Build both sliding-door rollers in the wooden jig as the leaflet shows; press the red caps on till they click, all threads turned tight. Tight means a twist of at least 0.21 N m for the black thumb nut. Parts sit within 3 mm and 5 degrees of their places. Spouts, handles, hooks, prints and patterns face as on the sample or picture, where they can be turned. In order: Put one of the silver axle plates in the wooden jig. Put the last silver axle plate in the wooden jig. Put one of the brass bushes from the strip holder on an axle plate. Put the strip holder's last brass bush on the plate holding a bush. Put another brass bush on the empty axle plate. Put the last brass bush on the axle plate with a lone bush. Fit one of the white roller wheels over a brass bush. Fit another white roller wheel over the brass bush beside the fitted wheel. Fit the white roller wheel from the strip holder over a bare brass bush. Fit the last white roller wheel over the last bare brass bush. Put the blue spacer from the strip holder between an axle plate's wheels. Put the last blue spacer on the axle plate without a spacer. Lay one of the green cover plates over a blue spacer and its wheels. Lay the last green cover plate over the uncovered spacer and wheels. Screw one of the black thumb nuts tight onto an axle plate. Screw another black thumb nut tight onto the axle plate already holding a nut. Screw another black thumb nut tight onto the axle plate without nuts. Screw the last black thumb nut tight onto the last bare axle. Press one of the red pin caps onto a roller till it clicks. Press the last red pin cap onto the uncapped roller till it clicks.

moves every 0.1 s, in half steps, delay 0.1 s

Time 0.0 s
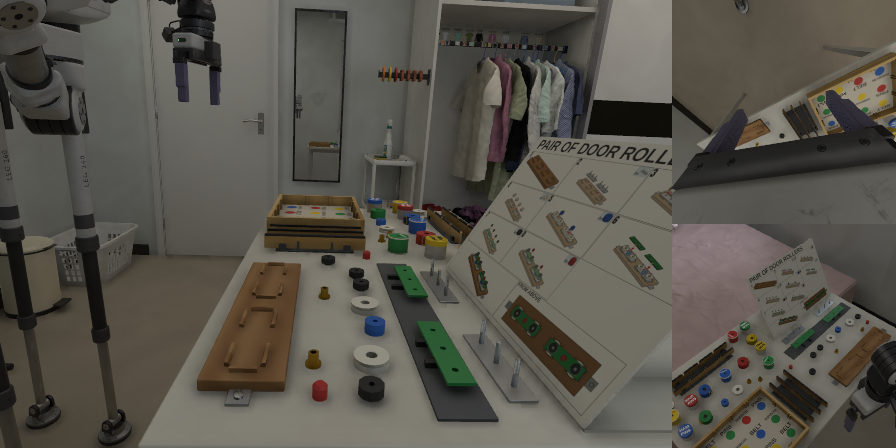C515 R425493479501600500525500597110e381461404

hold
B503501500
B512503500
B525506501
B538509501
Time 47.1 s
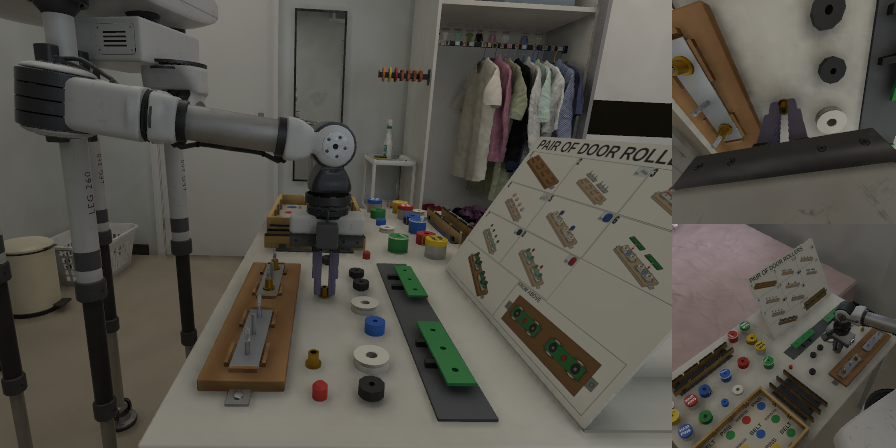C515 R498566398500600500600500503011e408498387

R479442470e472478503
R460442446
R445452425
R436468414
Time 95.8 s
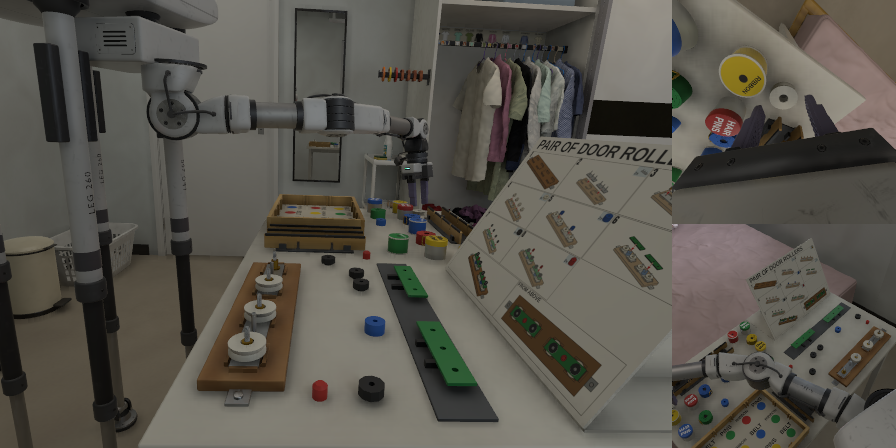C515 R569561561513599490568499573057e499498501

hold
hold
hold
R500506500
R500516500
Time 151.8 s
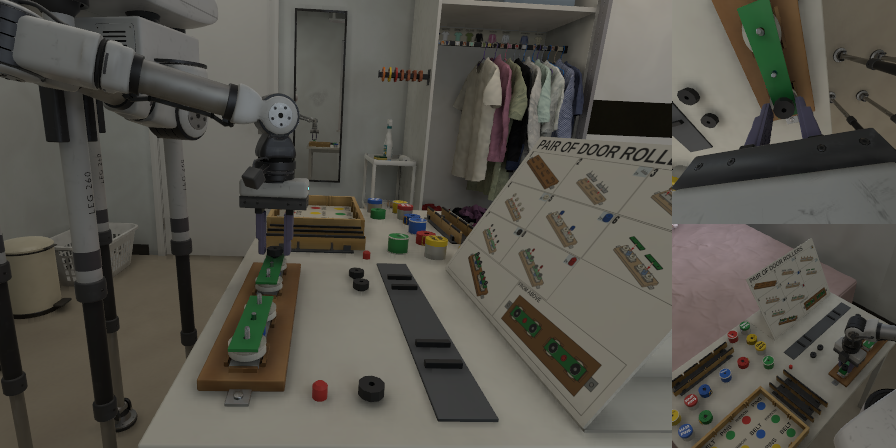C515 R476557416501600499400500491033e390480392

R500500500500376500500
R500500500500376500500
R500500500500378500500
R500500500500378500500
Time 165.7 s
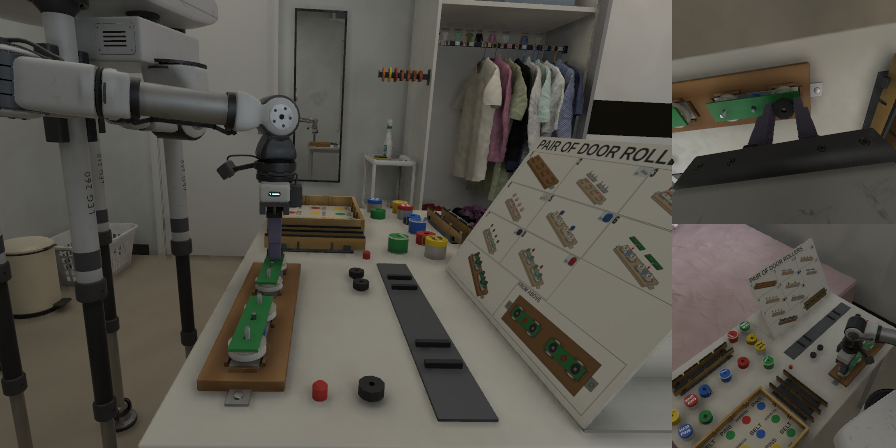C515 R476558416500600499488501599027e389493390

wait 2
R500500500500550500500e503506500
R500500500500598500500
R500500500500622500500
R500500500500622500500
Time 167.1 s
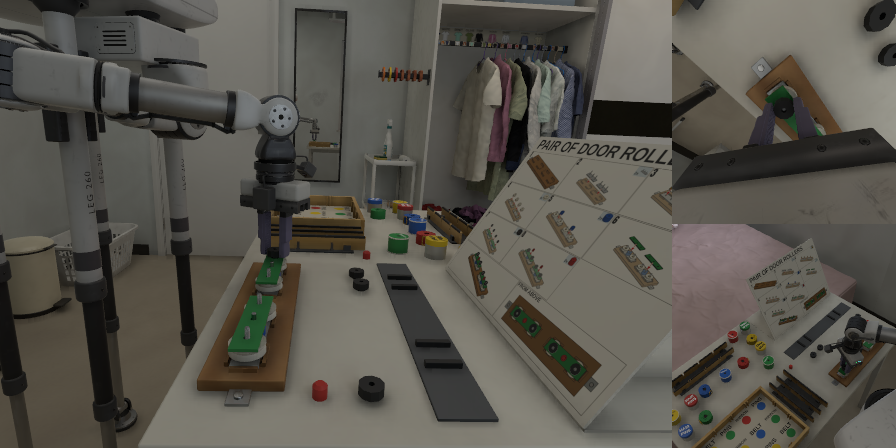C515 R476558416501600500587499451027e389490390

R500502500500624500500e501496501
R500502500500624500500
R500502500500624500500
R500502500499624501500
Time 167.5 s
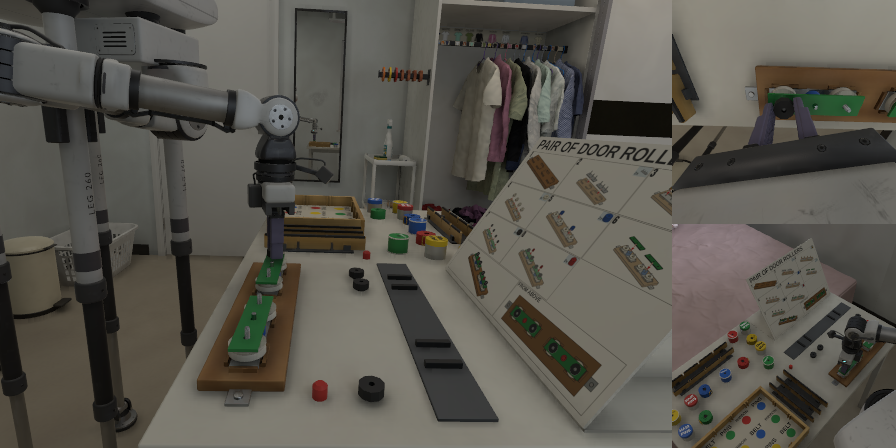C515 R476558416500600500518500402027e389488391

R500502500500624500500e504492501
R500502500500624500500
R500502500500624500500
R500502500499622501500
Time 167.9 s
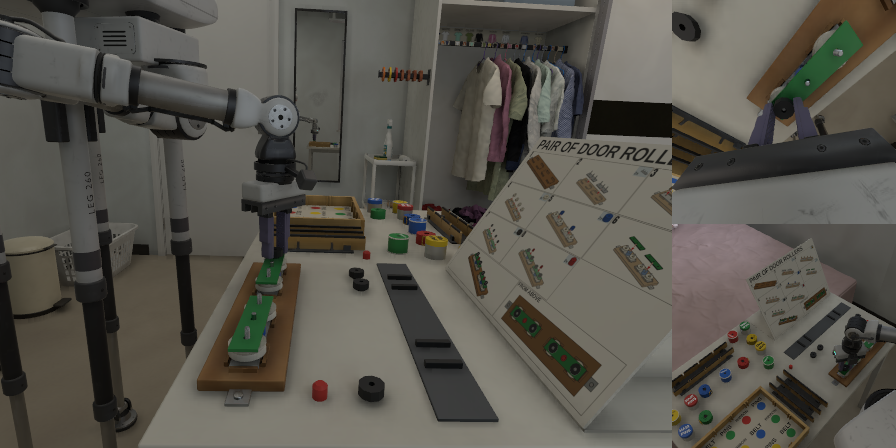C515 R476558416501600500435500424027e389486391

R500502500499622501500e503492500
R500502500500624500500
R500502500500624500500
R500502500500624500500
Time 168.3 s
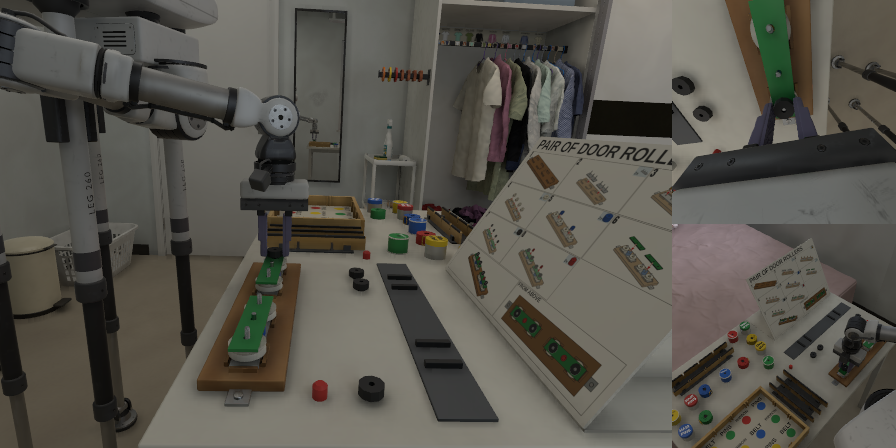C515 R476558416501600499400501501027e390483391

R500502500500624500500
R500502500500608500510
R500502500500526500506
R500502500501436501500e503514497
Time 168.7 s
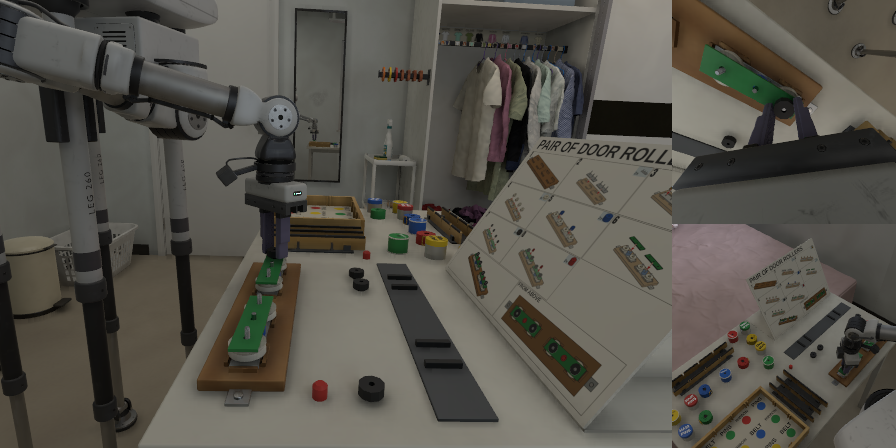C515 R476558416501600499426501568027e390480392

R500502500501386501500
R500502500500376500500
R500500500500374500500
R500498500500376500500
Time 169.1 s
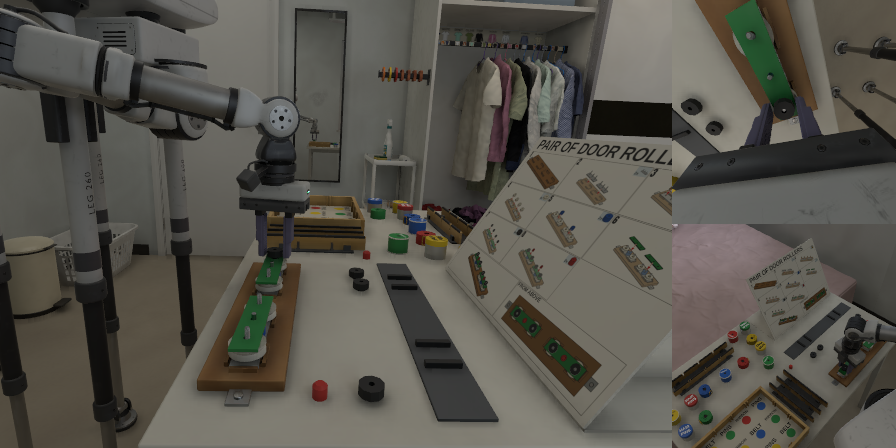C515 R476558416500600499400500502033e390482391

R500498500500376500500
R500500500500378500500e497520497
R500500500500378500500
R500500500501376499500
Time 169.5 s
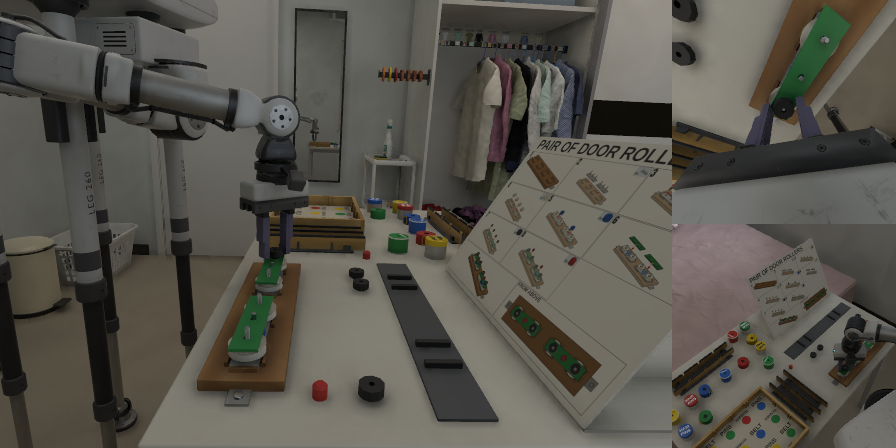C515 R476558416500600499435499424033e390485391

R500500500500376500500
R500500500500376500500
R500500500500376500500
R500500500501378501500
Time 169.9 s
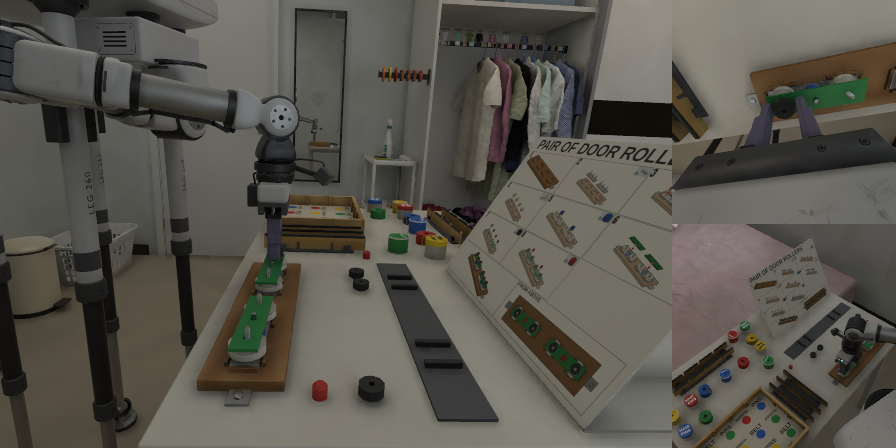C515 R476558416500600499518499402033e389487391

R500500500501378501500
R501500499500376500500e501516499
R500500500500376500500
R500500500500376500500
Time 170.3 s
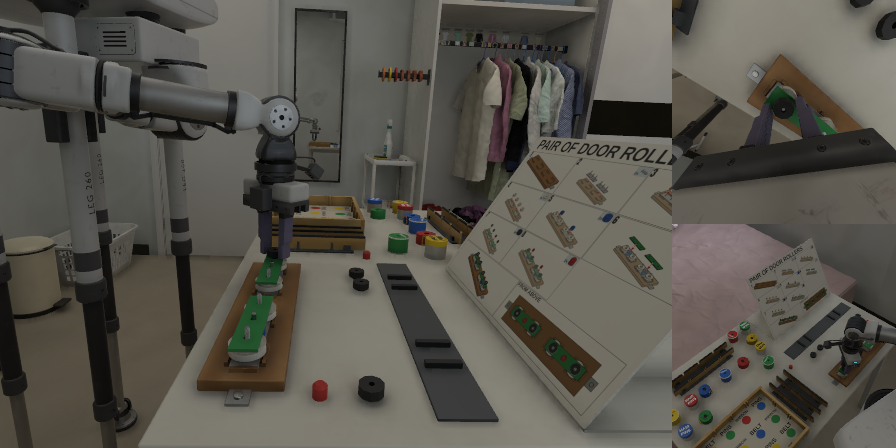C515 R476558416500600499587499451033e389489390

R500500500500376500500
R500500500500378500500
R500500500501378501500
R500502500501376501500
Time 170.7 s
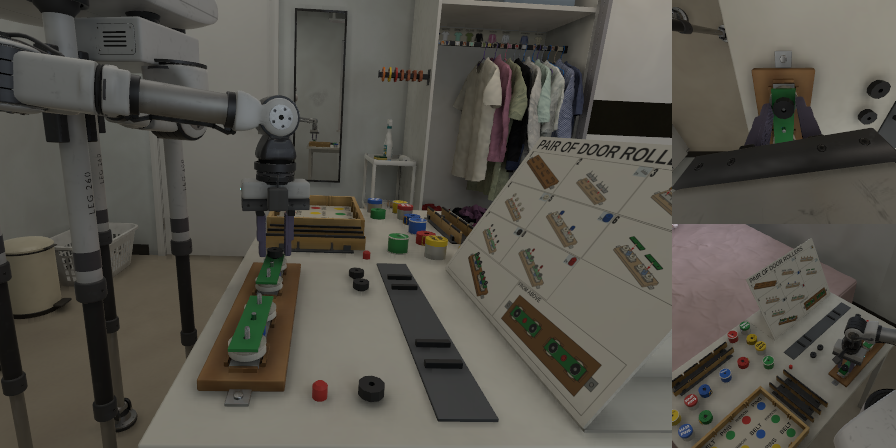C515 R476558416501600499594500535033e389491390

R500502500500376500500
R500500500500378500467e499514499
R500498500500378500500
R500500500500384500500
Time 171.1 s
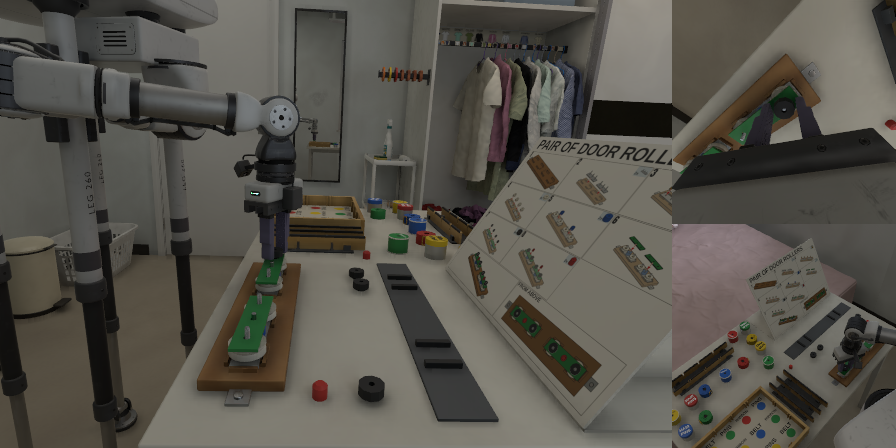C515 R476558416500600499533501595033e389493390

R500500500500424500500
hold
hold
R500500500500500500500
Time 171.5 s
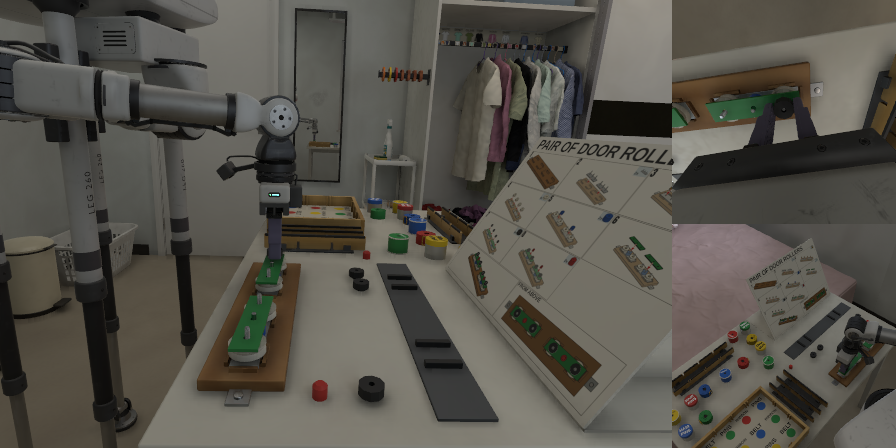C515 R476558416500600499489501599026e389493390

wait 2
R500500500500546500500
R500500500500594500500
R500500500500616500500
R500500500500616500500
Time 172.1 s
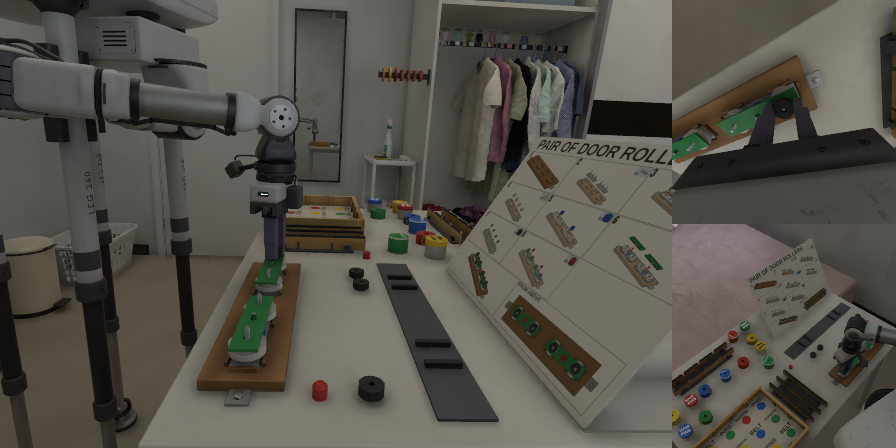C515 R476558416500600499530501595026e389493390

R500500500500616500500e500498500
R500500500500618500500
R500500500500618500500
R500500500500618500500
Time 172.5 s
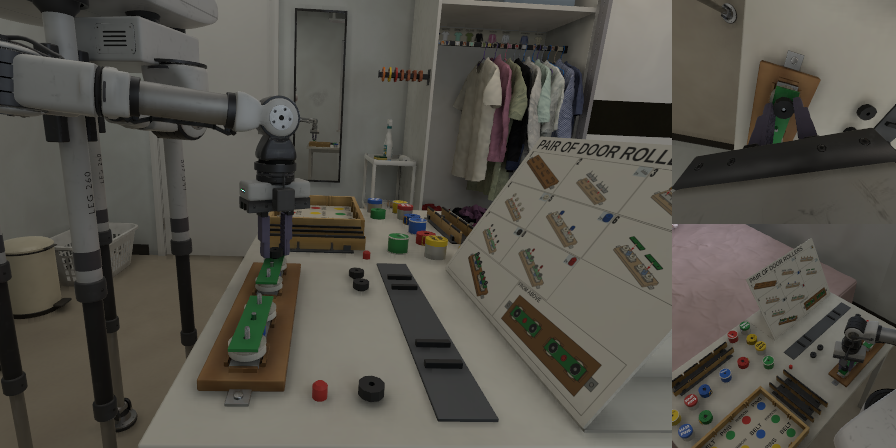C515 R476558416500600500591500542026e389492390

R500500500500616500500
R500500500500616500500e501494501
R500500500500618500500
R500500500500618500500
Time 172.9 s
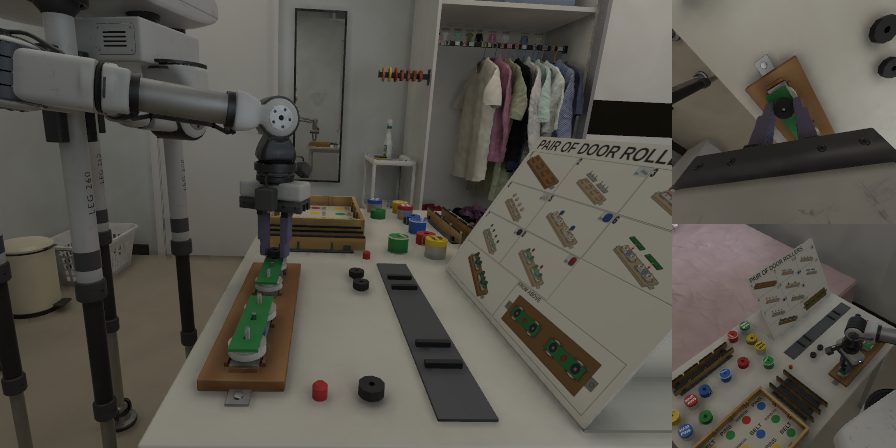C515 R476558416500600500596500471026e389490390

R500500500500618500500e504494501
R500500500500616500500
R500500500500616500500
R500500500499616501500
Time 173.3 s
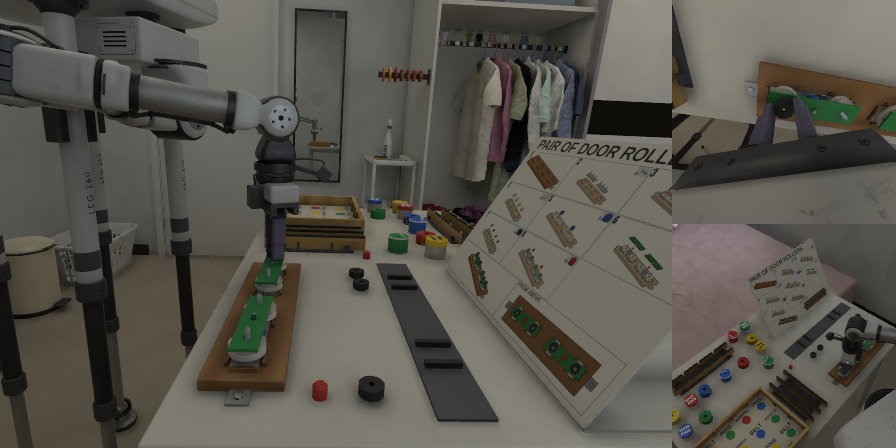C515 R476558416500600500533500406026e389488391

R500500500499604501500e506494500
R500500500500592500500
R500500500499584499500
R500500500500584500500
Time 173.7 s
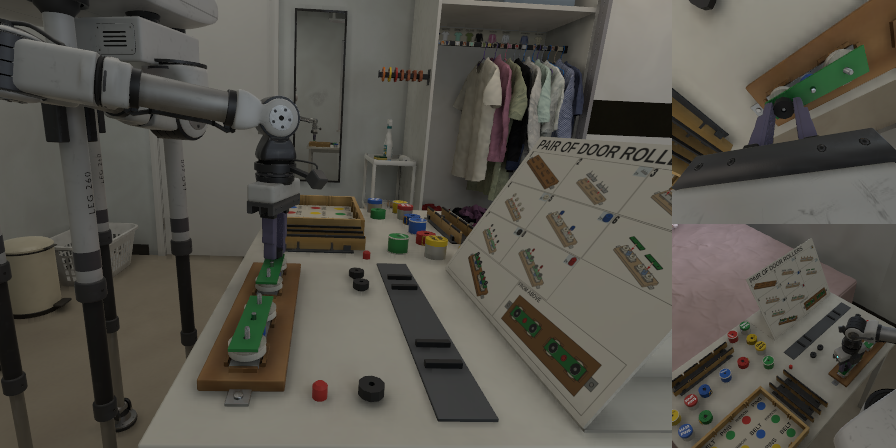C515 R476558416500600500462500407026e389487391

R500500500500584500500
R501500499500584500500
R501500499500582500500
R501500499499582501500
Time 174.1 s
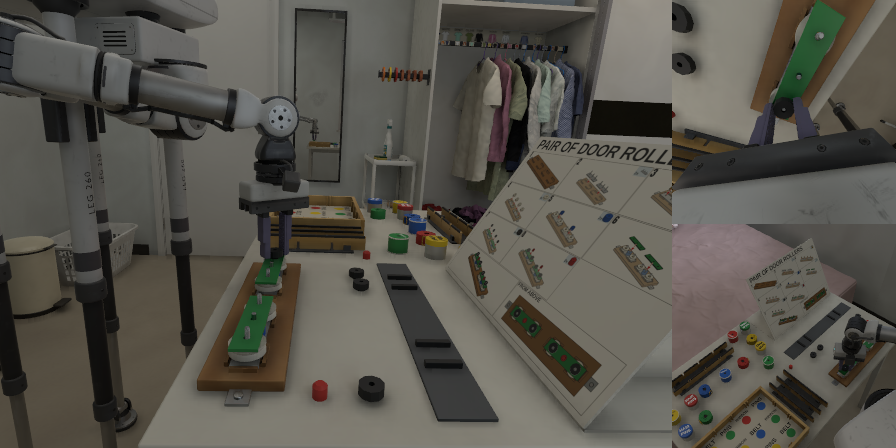C515 R476558416501600500417500444026e389485391

R500500500499582501500e506496500
R499500501500584500500
R499500501500584500500
R500500500500582500500
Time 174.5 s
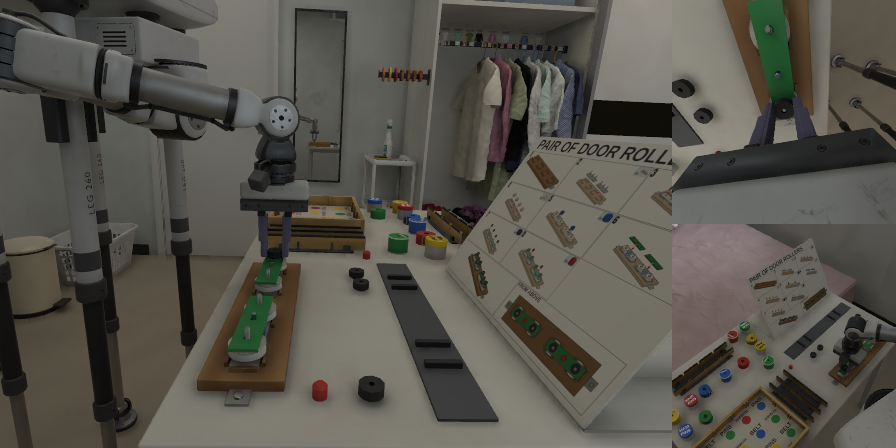C515 R476558416500600499400500499025e390484391

R500500500500500500500
hold
hold
hold
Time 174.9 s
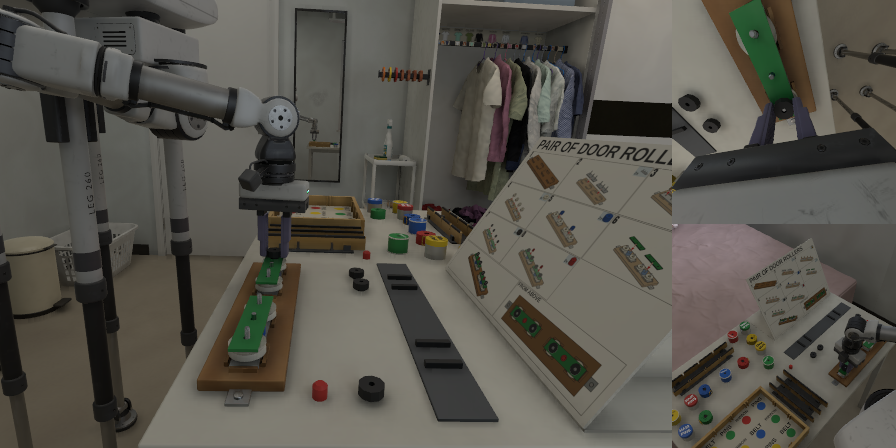C515 R476558416500600499400500508025e390483391

hold
R500500500500498500515
hold
hold
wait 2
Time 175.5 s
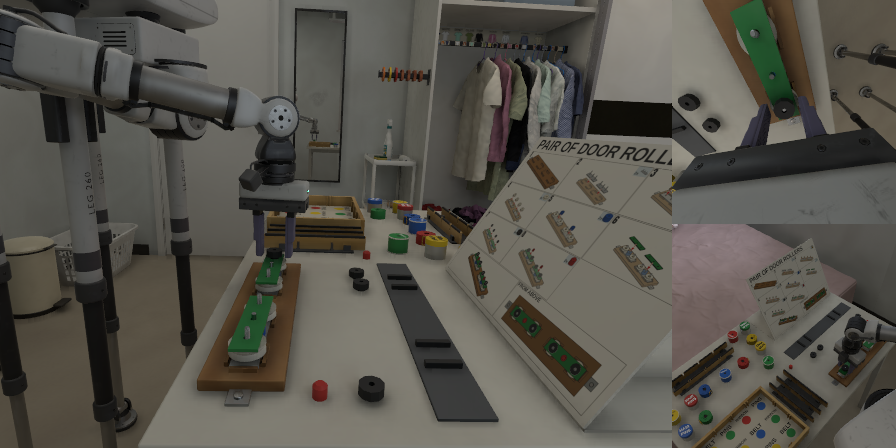C515 R476558416500600499400500507040e390483391

hold
R500490500500466500500
R503478500500432500500
R511466500500404500500
R524464501500392500500e520506494
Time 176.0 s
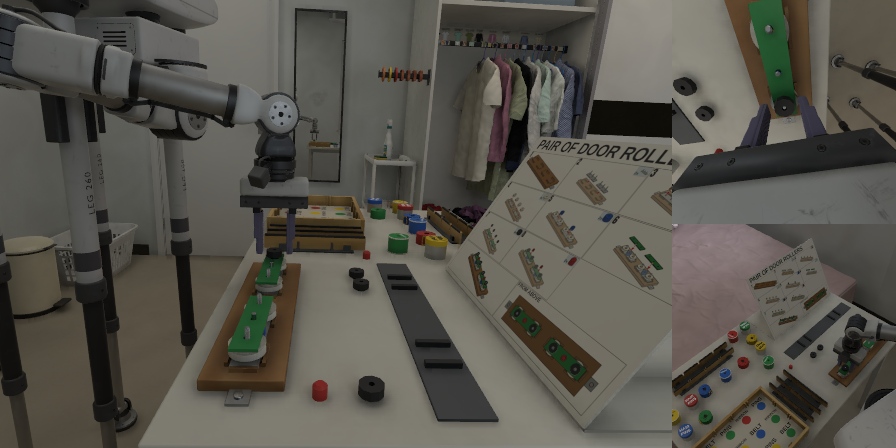C515 R476556416500600499401500484040e390482392

R552474507500384500500
R579488511500382500503
R600502512500382500500
R608510514501382499500
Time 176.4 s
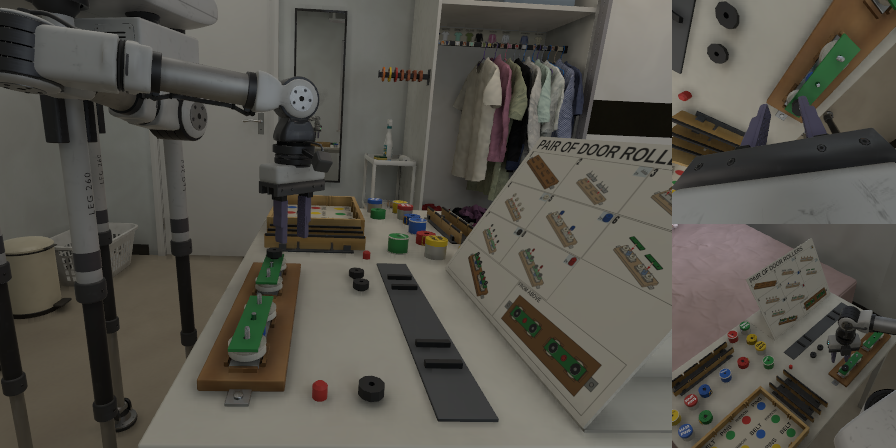C515 R486551417500600499443500418040e400484389

R605522514501382499500
R595534512499384499500
R571544508499396499500
R541546504499414499500
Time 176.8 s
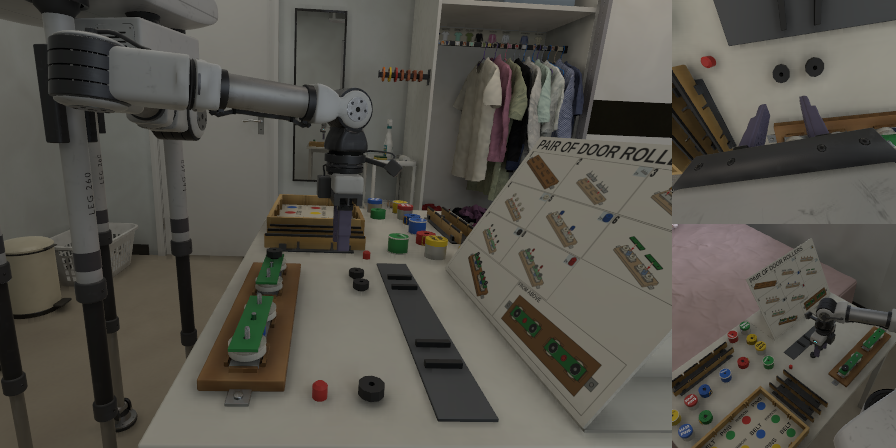C515 R507555420500600500523500403043e422490388

R518534501501450499500
R506520500501480499500
hold
hold
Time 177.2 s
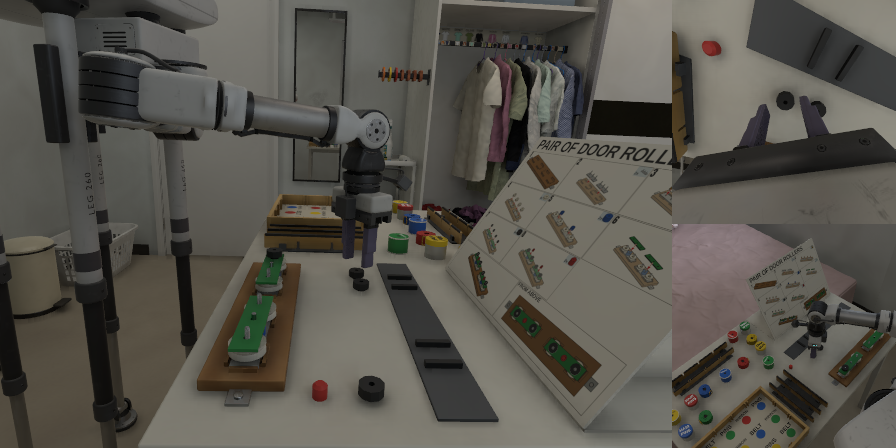C515 R513562421501600500560500420043e428494388

hold
R500500500
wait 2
R500506500
R500514500
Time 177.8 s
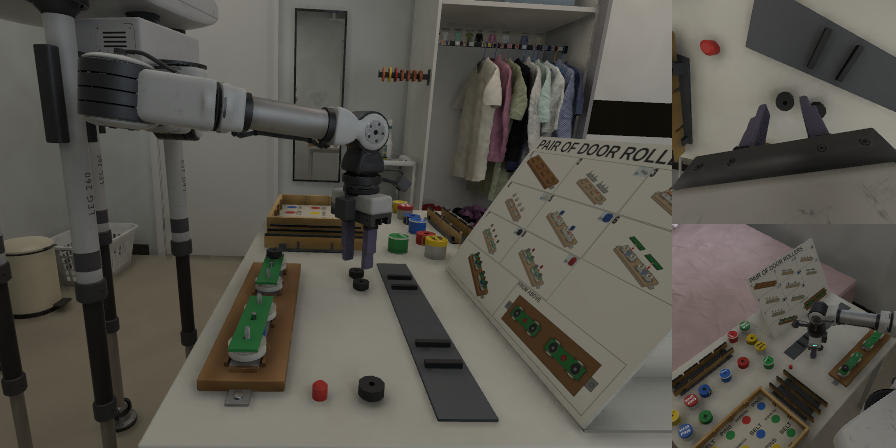C515 R513562421501600500560499420043e427495388

R500522500
R500526500500500500460
R500522500500500500460
R500512500500500500460
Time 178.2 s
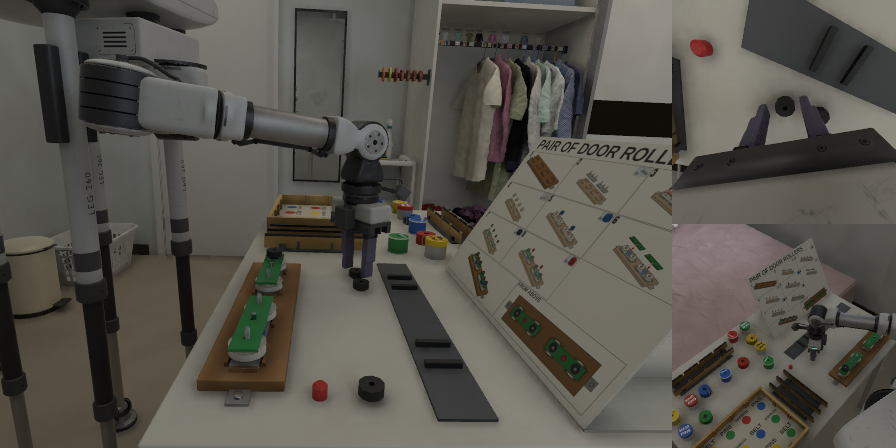C515 R513567421501600500560499420043e428496388

hold
R500500500500500500465
hold
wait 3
R499490499500468500500
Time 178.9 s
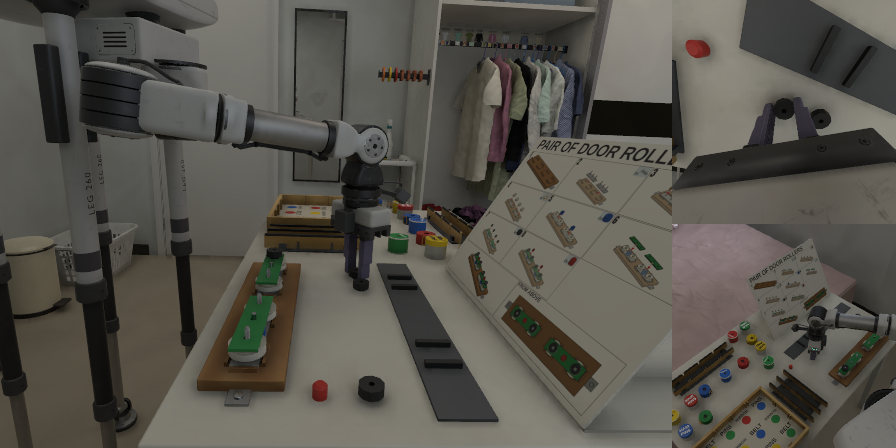C515 R513567421501600500560499420027e428497388

R496478496500434500500
R484460487500406500500e482482499
R470448476500392500500e462482496
R446446461500384500500e435480495
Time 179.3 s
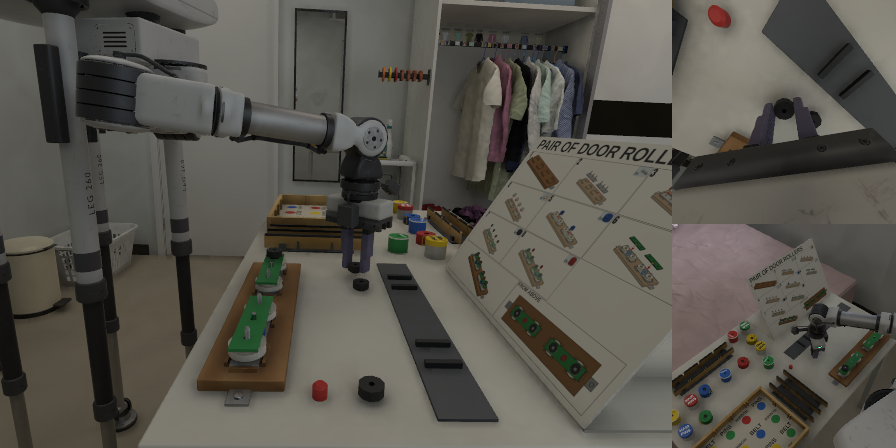C515 R512563420501600500586499450027e426495388

R428452448500382500500e409484495
R418466438500382500500e400492499
R413480434499382501500e400500505
R413490437499382501500e402504510
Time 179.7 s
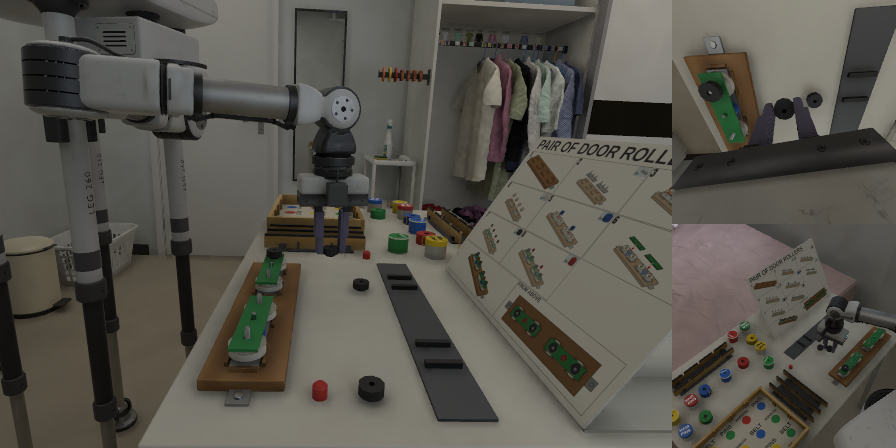C515 R498553410501600500595499530027e409492387

R418494441499384501500e408512513
R432498449499396501500e427510514
R449502461500414500500
R470508476501448501500
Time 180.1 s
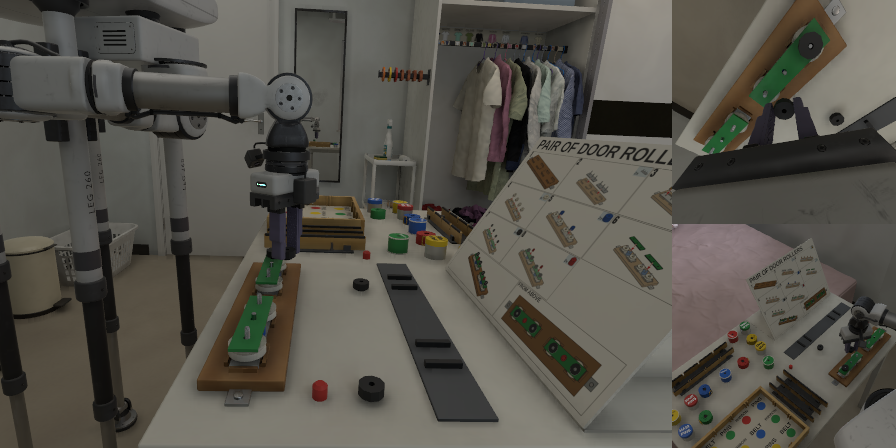C515 R481552397501600499545500589027e390494390

R487506490
R497506497499496501500
R499502499
hold
